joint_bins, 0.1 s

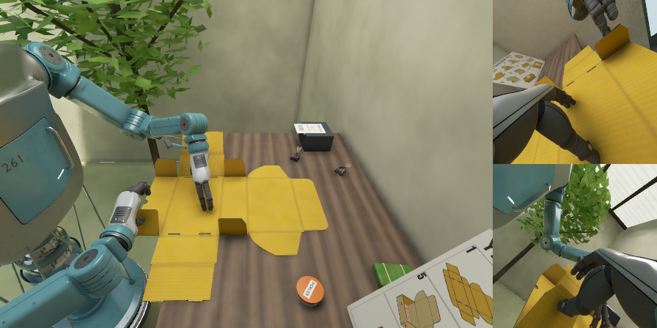R joints 23 32 -31 109 108 -55 -71, 387 -21 82, 2 72 -69, 2 69 72, 54, tips 15 12 125, 21 81 126, 4 81 126. L joints 43 19 -31 92 56 -79 -37, 523 90 15, 2 -2 -100, -34 94 -2, 96, tips 16 9 124, 21 -101 125, 3 -105 125. Torso joints 245. Base. Camera 662 -465 562, 0 80 -60, 100 1 1

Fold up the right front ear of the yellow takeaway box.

128 122 124 122 124 130 124 135 128 128 128 128 128 128 128 128 128 128 128 128 128 128 128 128 216 128 128 128 128 128 128 128 128 128 128 128 128 128
